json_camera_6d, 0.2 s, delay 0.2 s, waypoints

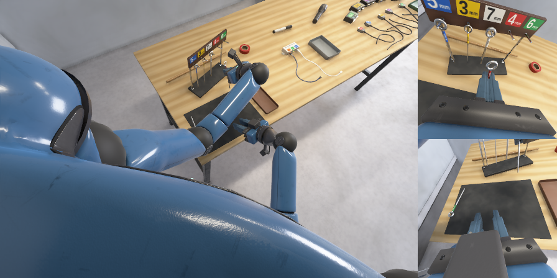R 128 -64 780, -56 -34 75, 75 -60 28, 26. L 81 -305 829, -40 -35 85, 81 -57 15, 2. Camera 772, 0 -41 -91
{"right": {"position": [0.128, -0.064, 0.780], "rotation": [-0.355, -0.721, -0.595, 0.748, -0.601, 0.281], "gripper": 0.026}, "left": {"position": [0.081, -0.305, 0.829], "rotation": [-0.433, -0.742, -0.512, 0.806, -0.573, 0.150], "gripper": 0.002}}

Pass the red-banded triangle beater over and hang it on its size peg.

{"right": {"position": [0.132, -0.048, 0.780], "rotation": [-0.369, -0.740, -0.563, 0.760, -0.589, 0.276], "gripper": 0.026}, "left": {"position": [0.091, -0.359, 0.854], "rotation": [-0.237, -0.701, -0.673, 0.855, -0.479, 0.198], "gripper": 0.000}}
